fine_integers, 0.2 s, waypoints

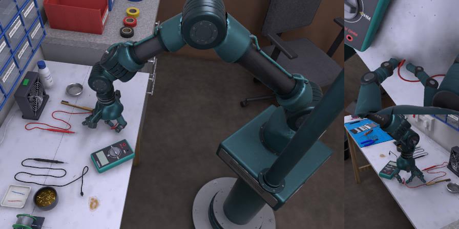R 451 454 771, -8 -4 -100, 89 44 -9, 59, tips 0 -17 146, 35 103 128, 12 104 128, -12 17 146, -35 103 128. Camera -127 763 1654, 43 -46 -77, -64 -76 9
45055,45431,77066,-16280,-26282,1178,5862,0,-1671,14565,3454,10345,12842,1151,10356,12829,-1152,1667,14614,-3455,10327,12844

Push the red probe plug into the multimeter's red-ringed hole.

45054,45430,77064,-16285,-26281,1173,5584,0,-1514,14489,3454,10507,12678,1151,10539,12626,-1151,1728,14571,-3455,10231,12865
